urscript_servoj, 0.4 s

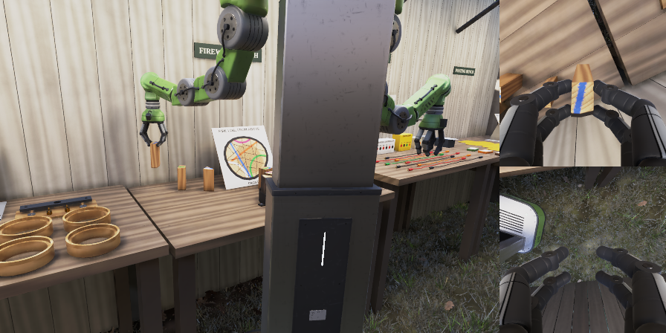R joints 62 -6 53 71 105 165 111, 275 -566 250, 0 0 -100, 36 -93 0, 33, tips 19 -25 147, 18 25 146, -18 25 147, -18 -25 146. L joints 39 27 40 35 136 126 3, 514 548 238, 1 1 -100, 7 100 1, 20, tips 19 18 146, 18 -19 146, -18 -20 146, -18 20 146. Torso joints 817. Base. Camera -880 268 484, 96 -10 -25, -10 -100 2
servoj([1.0883, -0.1062, 0.9322, 1.2394, 1.8278, 2.8802, 1.9385]) # right
rq_move(187) # right
set_thumb([0.019, -0.025, 0.147]) # right
set_index([0.018, 0.025, 0.146]) # right
set_middle([-0.018, 0.025, 0.147]) # right
set_ring([-0.018, -0.025, 0.146]) # right
servoj([0.6814, 0.4769, 0.6983, 0.6029, 2.3699, 2.1936, 0.0497]) # left
rq_move(214) # left
set_thumb([0.019, 0.018, 0.146]) # left
set_index([0.018, -0.019, 0.146]) # left
set_middle([-0.018, -0.020, 0.146]) # left
set_ring([-0.018, 0.020, 0.146]) # left
set_torso([0.817])
set_base([0.000, 0.000, 0.0000])

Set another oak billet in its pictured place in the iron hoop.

set_thumb([0.019, -0.024, 0.146]) # right
servoj([0.5071, 0.1621, 0.9413, 0.8117, 2.1857, 2.4626, 0.3294]) # left
rq_move(244) # left
set_thumb([0.019, 0.004, 0.141]) # left
set_index([0.018, 0.002, 0.138]) # left
set_middle([-0.018, 0.002, 0.138]) # left
set_ring([-0.018, 0.000, 0.138]) # left
set_base([0.000, 0.000, -0.0001])
